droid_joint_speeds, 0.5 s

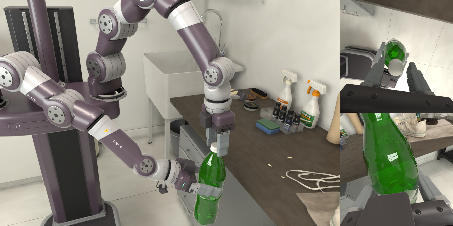R joints -56 81 32 18 -45 -27 35, 403 446 824, 23 91 -34, 97 -24 0, 82. L joints 35 25 17 96 -5 38 -120, 403 445 955, 3 9 -100, 100 1 3, 49. Torso joints 696. Camera 922 102 1368, -83 31 -45, 34 94 3

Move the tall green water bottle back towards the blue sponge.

[0.00, 0.00, 0.00, 0.00, 0.00, 0.00, 0.00, 0.22, -0.04, -0.23, 0.16, 0.30, -0.42, -0.60, -0.65, 0.54, 0.000]
